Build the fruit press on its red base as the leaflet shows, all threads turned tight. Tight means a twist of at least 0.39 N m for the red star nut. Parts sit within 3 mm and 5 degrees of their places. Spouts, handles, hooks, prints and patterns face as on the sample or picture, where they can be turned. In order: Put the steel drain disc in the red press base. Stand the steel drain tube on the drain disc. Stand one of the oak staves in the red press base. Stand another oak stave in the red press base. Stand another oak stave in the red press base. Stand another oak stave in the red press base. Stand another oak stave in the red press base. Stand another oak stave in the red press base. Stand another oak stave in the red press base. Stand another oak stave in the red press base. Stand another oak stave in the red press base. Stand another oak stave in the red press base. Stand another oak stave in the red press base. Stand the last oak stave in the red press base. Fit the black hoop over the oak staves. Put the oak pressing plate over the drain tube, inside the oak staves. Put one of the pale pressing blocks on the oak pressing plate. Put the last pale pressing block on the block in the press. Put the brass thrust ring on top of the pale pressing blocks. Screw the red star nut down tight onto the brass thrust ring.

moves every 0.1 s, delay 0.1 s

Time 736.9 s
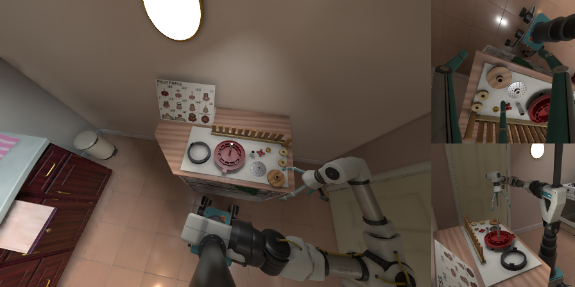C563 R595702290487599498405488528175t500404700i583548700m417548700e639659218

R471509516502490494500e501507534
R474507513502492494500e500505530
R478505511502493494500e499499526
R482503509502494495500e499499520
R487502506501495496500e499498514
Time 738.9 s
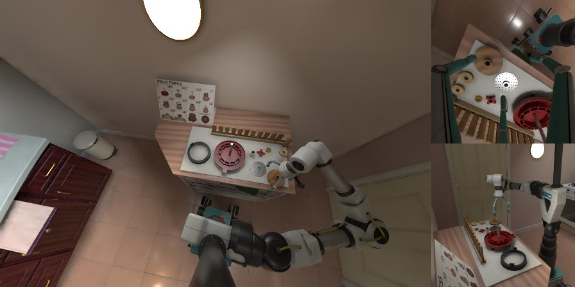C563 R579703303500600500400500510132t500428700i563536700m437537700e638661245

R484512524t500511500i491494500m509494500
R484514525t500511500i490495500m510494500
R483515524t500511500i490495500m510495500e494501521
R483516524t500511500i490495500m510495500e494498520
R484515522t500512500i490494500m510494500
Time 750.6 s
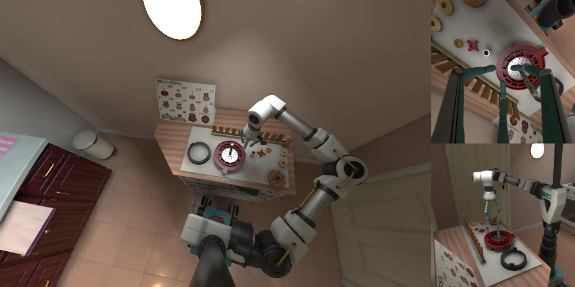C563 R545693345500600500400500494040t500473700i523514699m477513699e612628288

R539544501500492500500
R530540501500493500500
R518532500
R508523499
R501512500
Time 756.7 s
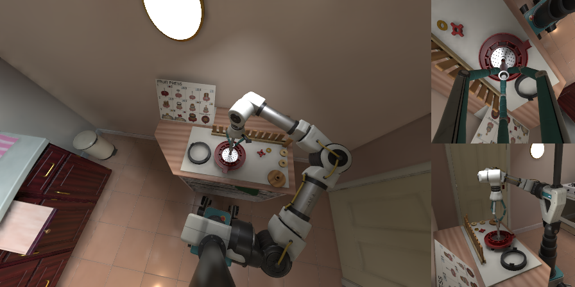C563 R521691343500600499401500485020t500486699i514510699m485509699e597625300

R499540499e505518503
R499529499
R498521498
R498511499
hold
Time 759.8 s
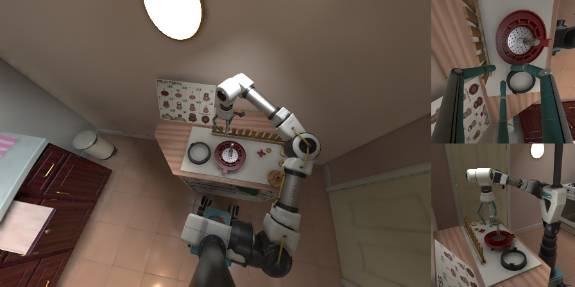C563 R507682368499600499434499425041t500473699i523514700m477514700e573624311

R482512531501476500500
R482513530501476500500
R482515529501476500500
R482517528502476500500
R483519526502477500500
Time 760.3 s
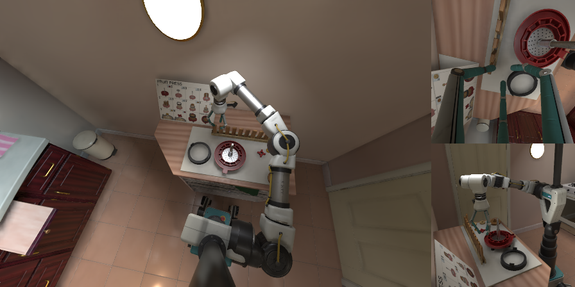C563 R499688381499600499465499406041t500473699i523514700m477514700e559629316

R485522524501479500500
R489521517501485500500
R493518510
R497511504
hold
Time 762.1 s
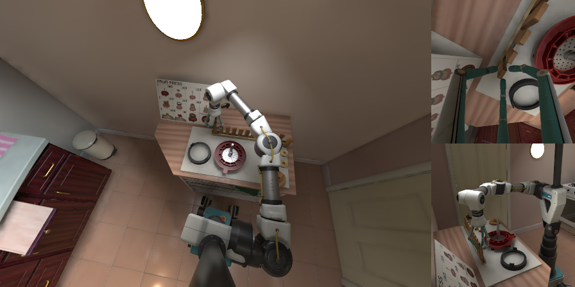C563 R495706389500600500484500401021t500483699i515509700m485509700e551639319

Rt500507497i491494496m510494496
Rt500513495i485490493m515490493
Rt500517495i481489492m519488492
Rt500516494i488490494m512489494
Rt500517494i491489495m510488495
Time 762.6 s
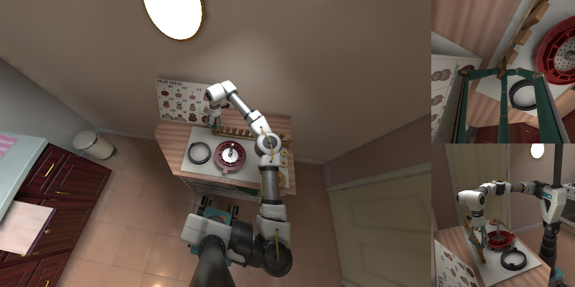C563 R495706389500600500484500401006t500486698i505506697m495506697e551639319

R499498499i491488495
R499491499t500516495m509487495
R499482498
R498472497500502499500i492487495
R499466493500504499500
R502464480500509500500i493487496m508486495
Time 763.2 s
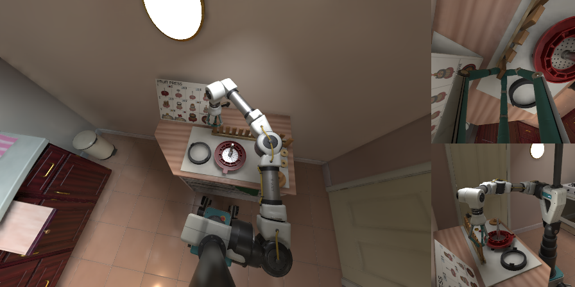C563 R495700388500600500483500401006t500486699i505505697m495505697e550635318

R506466464500515500500
R510471451501519500500
R512477443501520499500i494487495m507486495
R512482440500520499500e547482483
R512486438500521500500
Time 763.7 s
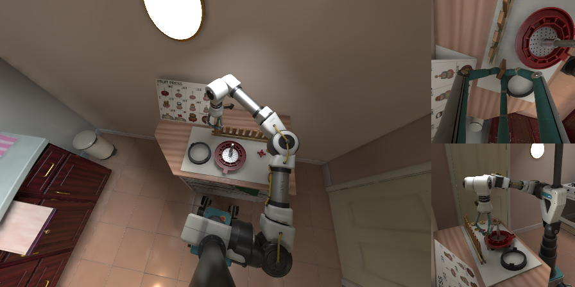C563 R498687372501600502461502408006t500485699i505504697m495504697e568626313

R511488438500521500500t500518493i495487496m505486495
R511490438500521500500
R510492438499520499500
R510496440499519499500
R509501447499516499500t500519493i496487496m504486496
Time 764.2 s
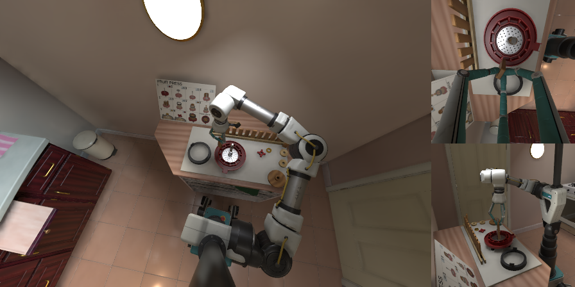C563 R504683346502600503435503424006t500485699i505504697m495504697e584620306

R507507457499511500500
R505511471499506500500
R502512484i497487497m503486496
R500508493
hold
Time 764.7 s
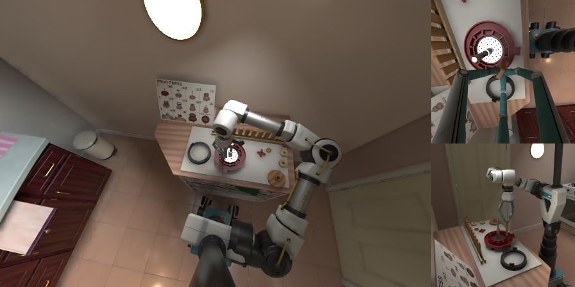C563 R507687331502600502426503433006t500484699i505504697m495504697e589621303

hold
hold
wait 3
R498503499500500499500
R497507499
R497511499
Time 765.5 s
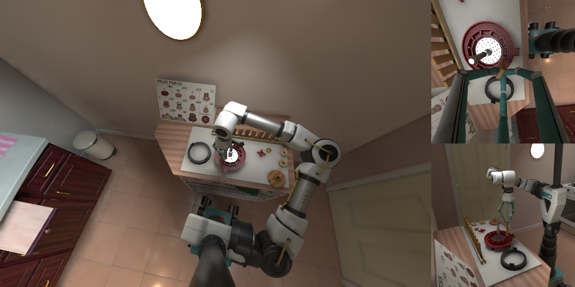C563 R507688331503600502426503433006t500484699i505504697m495504697e589621304

R498513499499500499500
R499515499
R499516499
R498515499t500520492
R498513499
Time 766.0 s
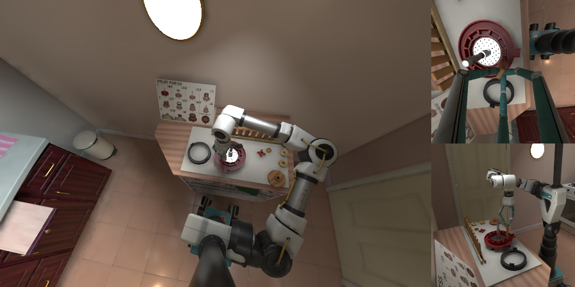C563 R507694331504600501426503433006t500484699i505504697m495504697e589624305

R499508499
R499504499
hold
hold
hold
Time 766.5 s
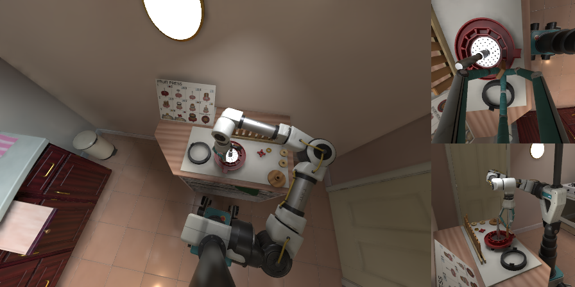C563 R507697331504600501426503433007t500484699i505504697m495504697e589625305

Rt500510497i499494499m501493499
R499500499t500500501i500500501m500500501
Rt500499500i501500500m499500500
R499499499t500499500i502501500m498501500
R499491500t500499499i502501499m498501499
R498481501t500502499i500499499m500499499
R498471508501496500500t500496499i504502500m496502500
R498468517501491500500t500488500i514507501m486507501
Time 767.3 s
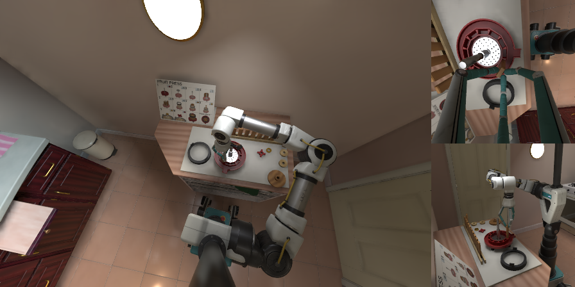C563 R507693332504600501426503433011t500482698i508505697m493505697e588623305

R498474535500485501500t500489501i514508502m485508502
R498483551499482501500t500495501i511506502
R497494562499479501500t500501501
R497500566500478501500m498501501
R497505566501478500500i501500500
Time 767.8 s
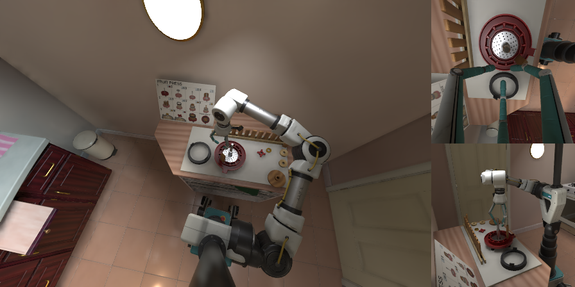C563 R506686352502600500446501416040t500473700i522513700m478513699e581625309

R498506565501478500500
R498509565501478500500
R498512563500479501500
R498517555501481501500
R498520544501485501500
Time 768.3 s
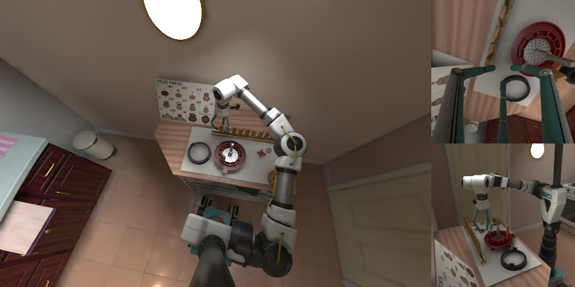C563 R505691380500600499475499403041t500473700i523513699m477514700e565631315

R498519529502490500500
R499516516
R499510506
hold
hold
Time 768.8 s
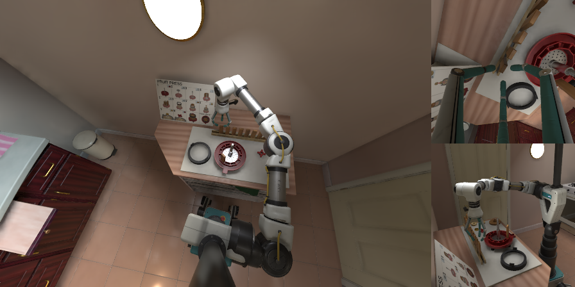C563 R505697388500600501484501401041t500473700i523513699m477514700e560635317

R498499499500500500500
hold
hold
hold
hold
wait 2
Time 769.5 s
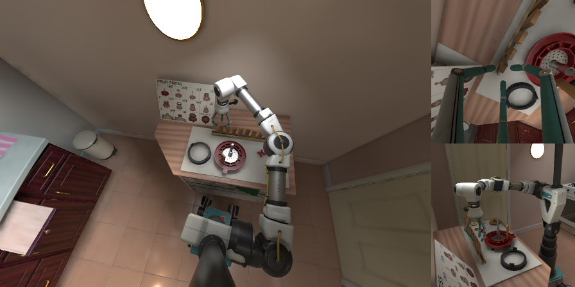C563 R505697388500600500484500401041t500473700i523513699m477514700e560635317

hold
hold
R500508497
R500516496
R501522496
R500521498t500503500i498499500m503498500
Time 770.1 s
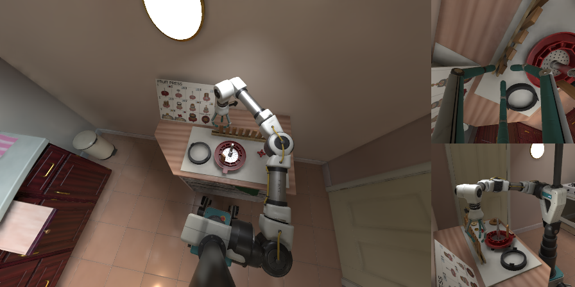C563 R505701387500600500484500401041t500473700i523513699m477514700e562637318

R500515498t500509500i493496500m508495500
R499509499t500512500i490494500m511494500
Rt500512500i490494500m511494500
Rt500502499i498499499m503498499
Rt500507498i492495497m508495497
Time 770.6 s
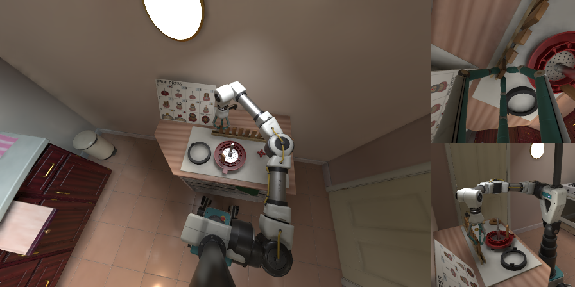C563 R506706387500600500484500401016t500485700i513508700m488508700e563639318

Rt500513495i485491494m514490493
Rt500517494i481489492m519488491
Ri487490494m514489493
Rt500518493i491489495m511488494
R499498499t500517494i491488495m510487495
R499490499i492487495
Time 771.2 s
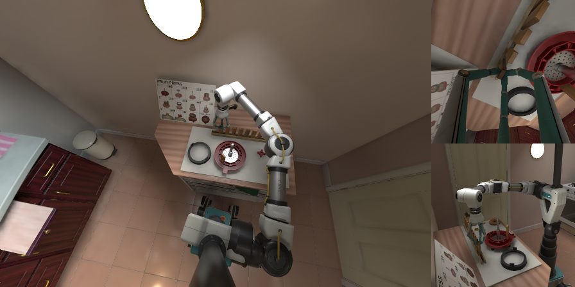C563 R506706387500600500484500401006t500487698i505506697m495506697e563639318

R499481499499501500500
R498472498500503500500m509486494
R498468497500507500500
R498467494500513500500i492486495m508485495
R498469489500518500500
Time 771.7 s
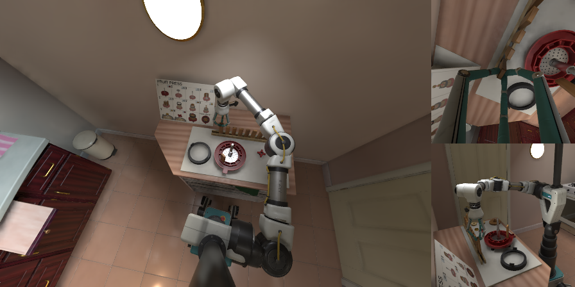C563 R506695386500600500477500403006t500486699i505506697m496506697e561634317

R498474483500521499500i493486496m507485495
R498479477500522499500
R497485473500522499500
R497489470500522500500i494487495m506486495
R497492469500522500500e519490492
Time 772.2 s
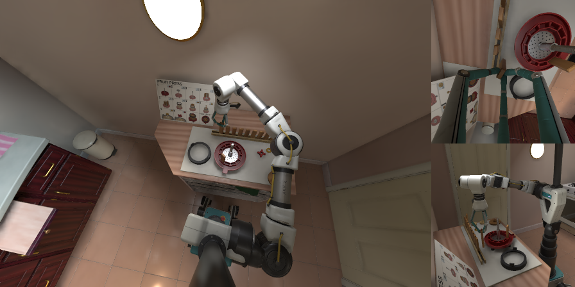C563 R505687377501600501447501415006t500485699i505505697m495505697e567628314

R497495468500523500500i495487495m506485495
R497497468500523499500
R496499467500523499500t500519493i496487496m505485496
R497500468500522499500
R497500468500522499500i497486496m504485496
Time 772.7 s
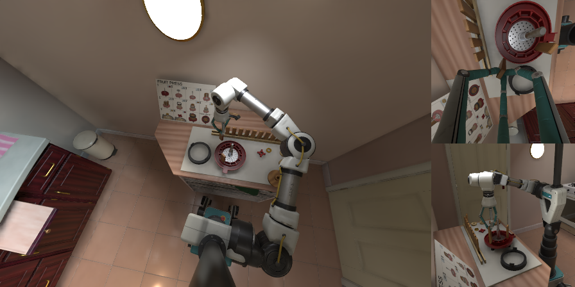C563 R504686364502600501422502438006t500485699i505504697m495504697e575625311

R497500468500522500500
R496501468499523500500
R496501469499523500500
R497501469499522499500
R497500467500518499500
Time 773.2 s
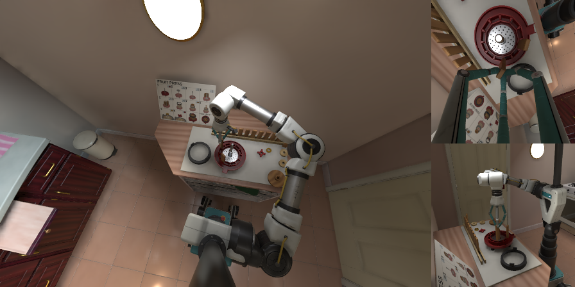C563 R504687351503600501406503467006t500485699i505504697m495504697e580622308

R497500467500514499500
R497500471
R497500478499504500500
R497500487
hold
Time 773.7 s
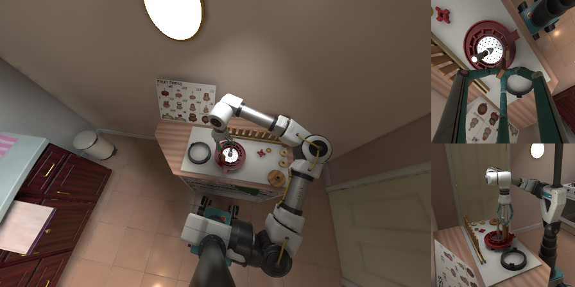C563 R503688340503600500402503479006t500485699i505504697m495504697e583620307

hold
Rt500520493i498487497m504486496
hold
hold
hold
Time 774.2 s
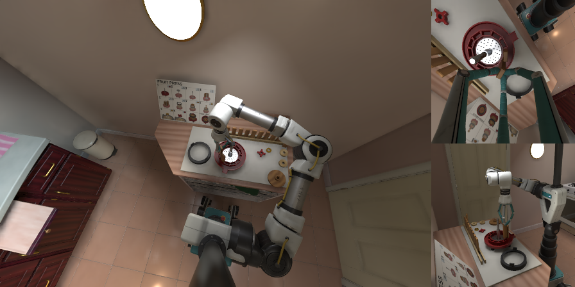C563 R503688340503600500402503479006t500485699i506504697m495504697e583620307

R498503499502500500500
R497507498503501501500
R497511498
R498512499
R498514500501500500500
R499516499
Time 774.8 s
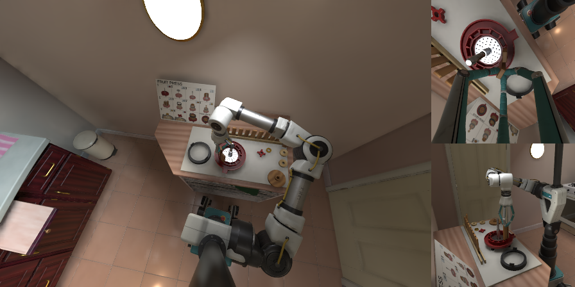C563 R502692340502600502402503480006t500485699i506504697m495504697e584622307

R499515499
R499513499
R498508499
R498504499
Rt500521492
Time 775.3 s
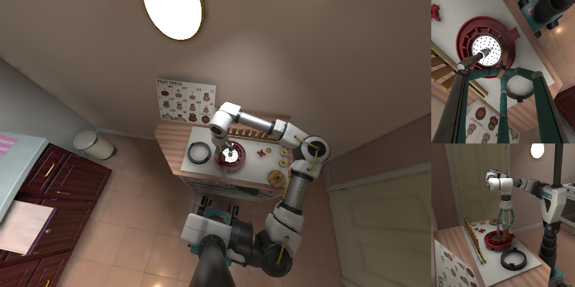C563 R502697340502600503402503480006t500485699i506504697m495504697e584625307

hold
hold
Rt500511496i499493498m502493498
R499500499t500499500i500499500m500499500
Ri501500500m499500500
R499498499t500499500i502501500m498501500
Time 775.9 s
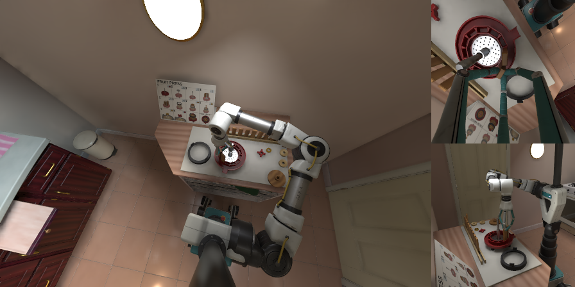C563 R502698340502600503402503480008t500483699i506504697m495504698e584625308

R499490499t500499500i502501500m498501500
R499481500500499500500t500501500i501500500m499500500
R500473503500494500500t500495500i507503501m493503501
R501471508500488500500t500489500i513507501m486507501
R504475517500482500500t500491500i513507501m486507501
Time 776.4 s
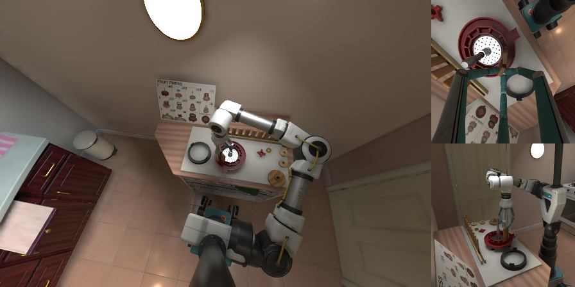C563 R503692340502600503403503476018t500479699i511507698m490507698e584622307

R506483525499479500500t500496500i509505501m490505501
R508490530499477500500
R509496532500476500500i502501501
R509499532500476500500
R509501532500476500500
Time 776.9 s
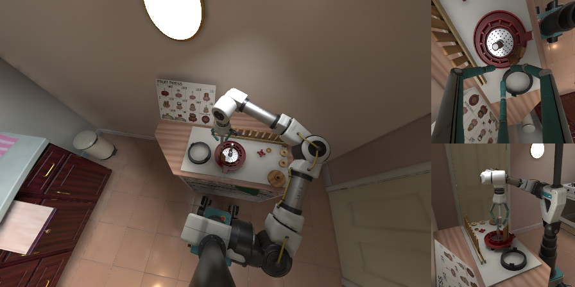C563 R506686352501600502415502447040t500473699i523513699m477513699e583624308

R509502532500477500500
R509503532500476500500m499500500
R509504532500476500500
R509504532500476500500
R508505532500477499500
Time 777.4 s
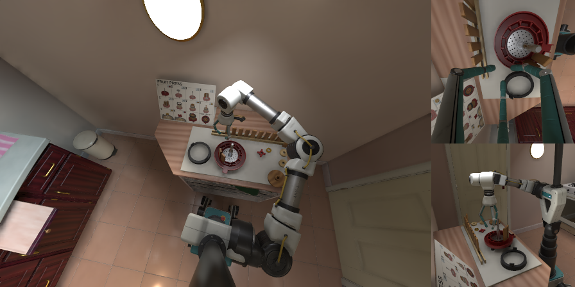C563 R510687366500600501439500421041t500473699i523514700m477513699e579628311

R508506531500477499500
R508508531500476499500
R508509530500476500500
R508512529500477500500
R507516526501479500500
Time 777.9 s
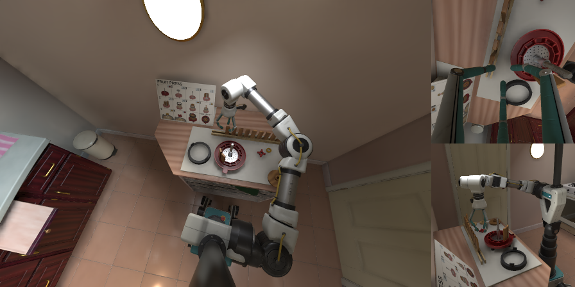C563 R514691379500600499470499404041t500473699i523514700m477513699e572632314

R505518519501485499500
R502516511
R500510504
hold
hold
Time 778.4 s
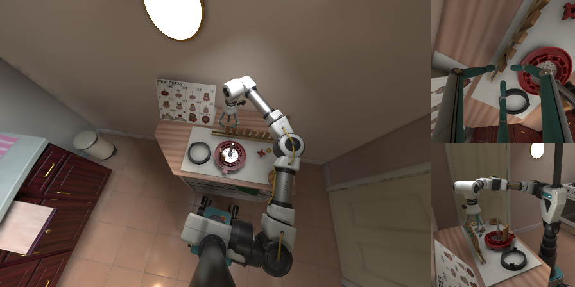C563 R516697386500600500487500401041t500473699i523514700m477513699e570635315

hold
R499499499
hold
hold
R500507498500502501500
R500515497500503501500
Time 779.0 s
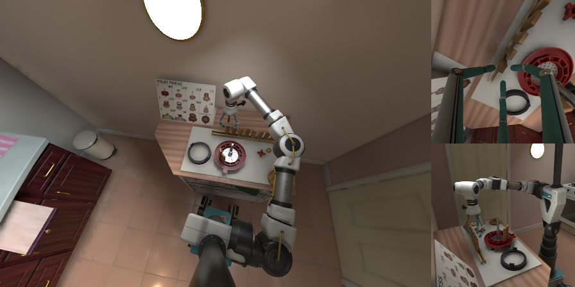C563 R516698386500600500486500401041t500473699i523514700m477513699e571636315

R500521497
R500520498t500502500i498498500m502499500
R499515498t500508500i493496500m507496500
R499508499t500511500i490494500m510494500
Rt500511500i489494500m510494500
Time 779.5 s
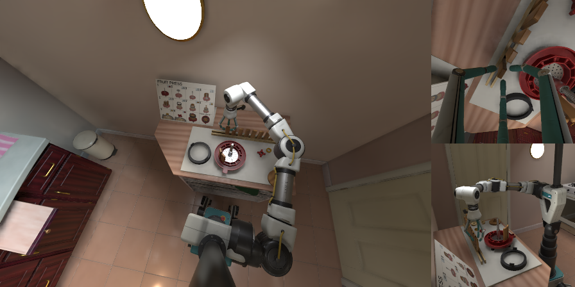C563 R517706385499600500484500401027t500480699i517510700m483510699e573640315

R499500499t500503500i499499500m501499500
Rt500505499i493496498m507496498
Rt500511496i487492494m513492494
Rt500517494i479488491m521488491
Rt500517494i485489493m515489494
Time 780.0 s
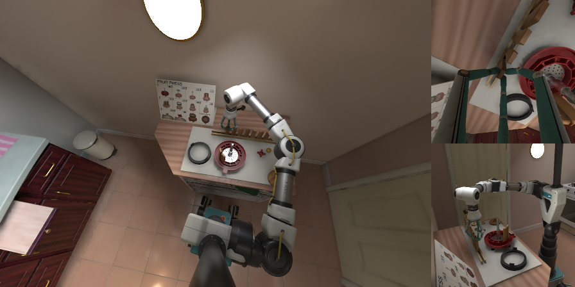C563 R517706386499600500484500401007t500486699i505506697m495506696e573640316

Rt500518494i491489496m509489496
R498497499t500517494i491488496
R498489499t500516494i492487495m508488495
R498480499
R498472499500497500500m508487495
R498470499500492500500i493486495m507487495
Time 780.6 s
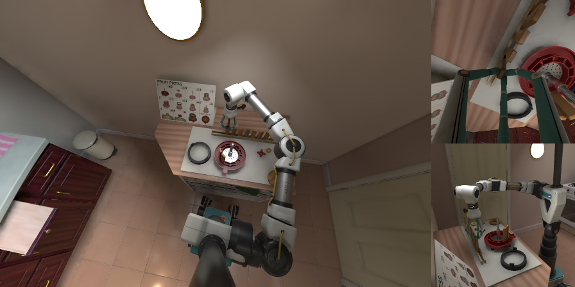C563 R517701386499600500485500401006t500486699i504505697m495505697e572637315

R498472497500486500500i487490494m513490494
R497474495500481499500
R496477491500478499500
R495480487501476500500
R494484484501476500500
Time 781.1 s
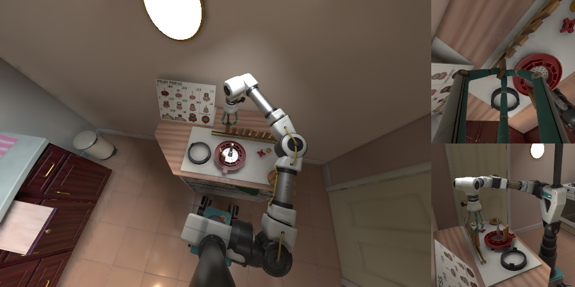C563 R516690383500600500511500401006t500486698i504506697m495506697e572632314

R494487481500476500500
R493490480500477500500
R492492479500476500500
R492495478500476500500
R492496477500476500500
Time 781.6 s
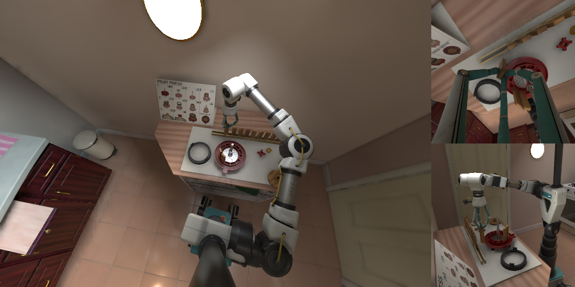C563 R513687375500600501546501411006t500486698i504506697m495506697e576630313

R492498477500477501500
R491499477500477501500
R492500477500477501500
R492500477500476500500t500516495i488488493
R492501478500476500500
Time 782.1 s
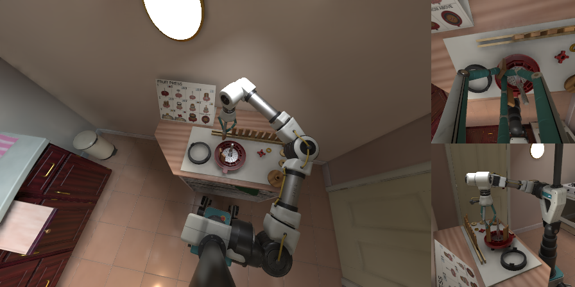C563 R510686366498600501574502432006t500486698i504506697m495506697e581631311

R492501478500476500500
R492501478499477500500
R492500477499477501500i487490494
R491500475500480501500e506500498
R490500474500484500500
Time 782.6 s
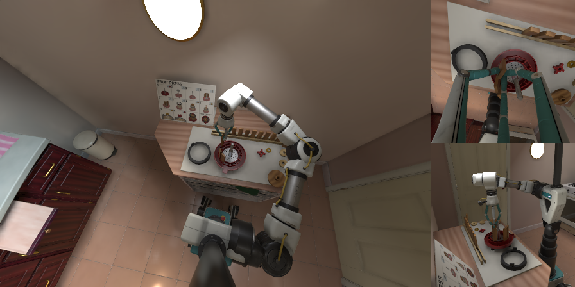C563 R507687356497600500592502461006t500486699i504506697m495506697e583633310

R491500475500491500500
R492501479
R495500487
hold
hold
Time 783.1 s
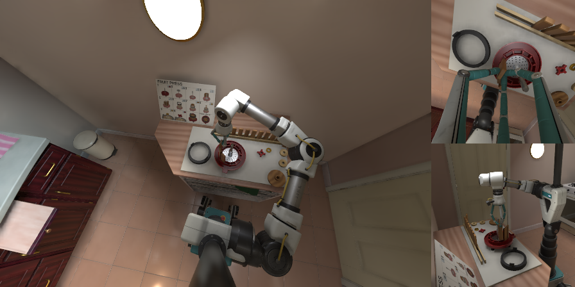C563 R505688349497600500595503469006t500486699i504506697m495506697e585632310

hold
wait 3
R499503499501499500500
R499507500
R499511500
R499513500500499500500
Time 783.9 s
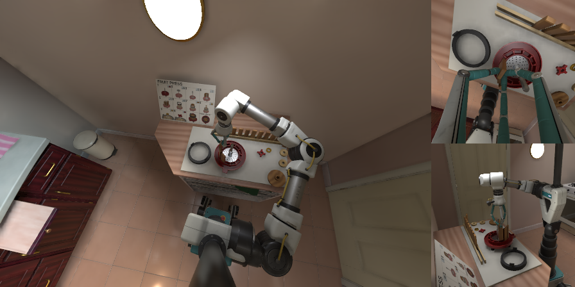C563 R505690349497600500595503470006t500486699i504506697m495506697e585633310

R499515499
R499516499
R499515499
R499513499
hold
